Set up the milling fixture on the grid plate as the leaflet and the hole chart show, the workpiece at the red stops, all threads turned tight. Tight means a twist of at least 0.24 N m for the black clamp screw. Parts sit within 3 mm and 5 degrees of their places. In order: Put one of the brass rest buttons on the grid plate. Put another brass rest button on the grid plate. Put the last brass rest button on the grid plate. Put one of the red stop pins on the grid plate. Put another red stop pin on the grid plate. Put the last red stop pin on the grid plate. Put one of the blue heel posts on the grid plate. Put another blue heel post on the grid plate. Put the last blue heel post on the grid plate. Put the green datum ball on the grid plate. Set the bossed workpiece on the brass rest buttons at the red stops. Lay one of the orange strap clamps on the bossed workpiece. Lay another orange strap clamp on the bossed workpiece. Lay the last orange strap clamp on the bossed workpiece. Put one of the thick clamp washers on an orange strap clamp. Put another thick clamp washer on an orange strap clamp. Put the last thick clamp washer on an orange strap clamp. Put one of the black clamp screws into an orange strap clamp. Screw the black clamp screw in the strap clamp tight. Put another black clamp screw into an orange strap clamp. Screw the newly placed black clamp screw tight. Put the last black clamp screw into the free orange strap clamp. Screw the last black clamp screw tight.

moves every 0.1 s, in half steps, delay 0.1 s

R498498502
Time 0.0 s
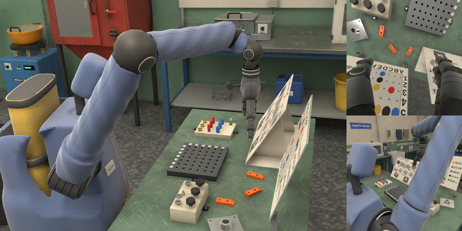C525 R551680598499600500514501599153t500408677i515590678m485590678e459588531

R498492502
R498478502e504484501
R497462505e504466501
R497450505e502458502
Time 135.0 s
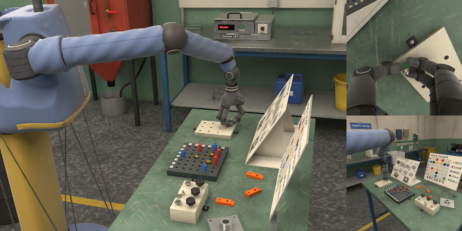C525 R549741719499600499415498448004t500486658i515512660m485511660e482609645

hold
hold
R498488500
R500478500502500498500
R500466500
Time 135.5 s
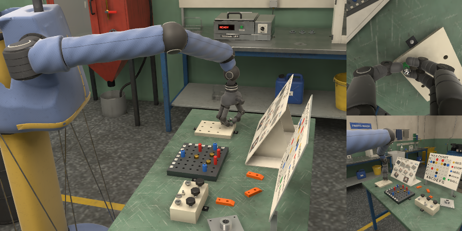C525 R549739719499600499415499448004t500486658i515512660m485511660e482608643

R496458499
R491440493
R483428481
R462440453
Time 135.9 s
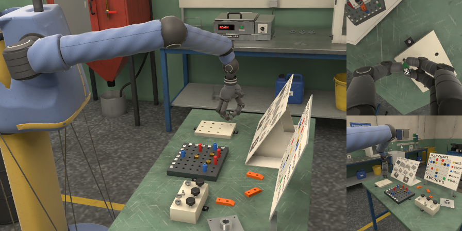C525 R548730717500600499415500448004t500486658i515512660m485511660e482602640

R445464426
R437484413m500498499e490474400
R437496411t500502499e487478405
R435500413e484488403
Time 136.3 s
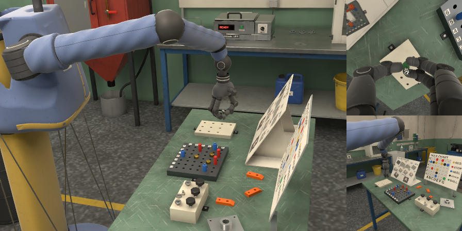C525 R537723701501600499415500448003t500486658i515512660m485511659e480593621

R434500416e480492404
R433498414
R435498413
R435498411
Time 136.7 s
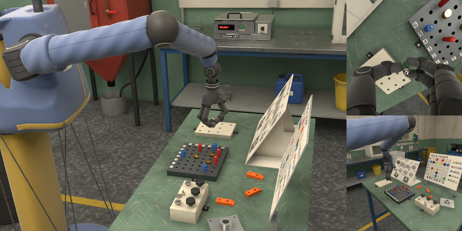C525 R523723682501600500415500448003t500486658i515512660m485511659e475589599

R435498413
R435498413e464494415
R436498415e460492417
R436498415e456494414
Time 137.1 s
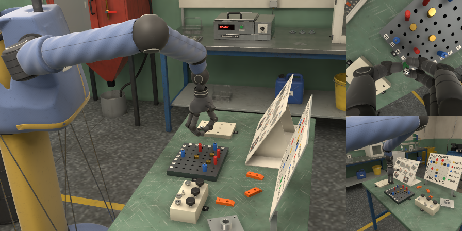C525 R509723662501600500415500448003t500486658i515512660m485511659e467587578

R433500414e452498415
R435498413m500499500e448498417
R436498415e444500416
R438498415e437500413
